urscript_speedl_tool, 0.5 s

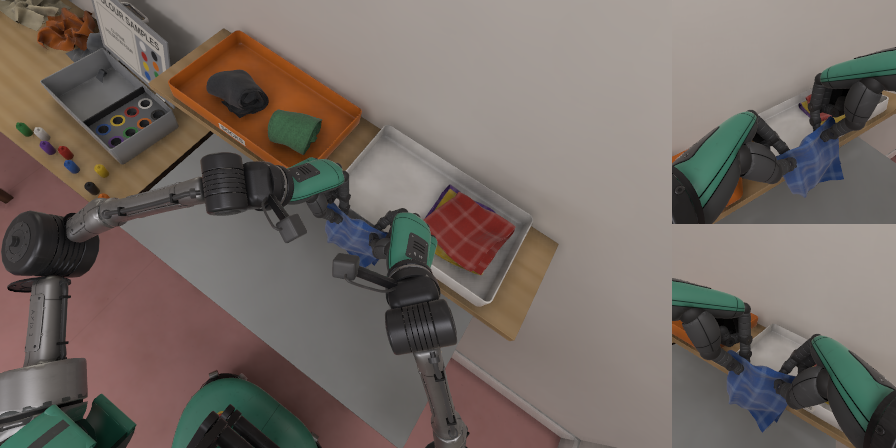R 129 538 221, -22 90 37, 45 -25 86, 0, tips 16 40 122, 17 55 124, 6 45 63, -10 43 56, -22 42 51. L 70 542 259, 42 90 -11, -68 23 -70, 0, tips 17 -36 125, 17 -51 125, 6 -45 63, -10 -43 56, -22 -42 51. Base. Camera 978, 10 91 40, 99 -11 0

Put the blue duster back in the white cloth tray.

speedl(in_tool([-0.038, 0.128, 0.048, 0.00, 0.00, 0.00]), a=5) # right
rq_move(255) # right
set_thumb([0.000, 0.000, 0.000]) # right
set_index([0.000, 0.000, 0.000]) # right
set_middle([0.000, 0.000, 0.000]) # right
set_ring([0.000, 0.000, 0.000]) # right
set_little([0.000, 0.000, 0.000]) # right
speedl(in_tool([-0.042, -0.128, 0.045, 0.01, 0.00, 0.01]), a=5) # left
rq_move(254) # left
set_thumb([0.000, 0.000, 0.000]) # left
set_index([0.000, 0.000, 0.000]) # left
set_middle([0.000, 0.000, 0.000]) # left
set_ring([0.000, 0.000, 0.000]) # left
set_little([0.000, 0.000, 0.000]) # left
set_base([0.000, 0.000, 0.000])
